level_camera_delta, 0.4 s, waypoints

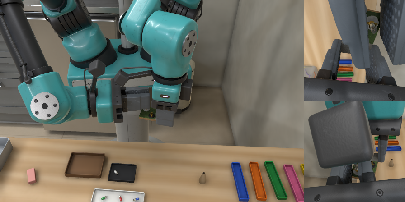R -15 403 493, 99 1 13, 13 -1 -99, 13. L 38 434 475, -1 100 -1, 22 1 98, 39. Camera 596, 1 64 77, 100 -1 0

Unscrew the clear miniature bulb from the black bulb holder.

R500501500500500500500 L500499539500410500481
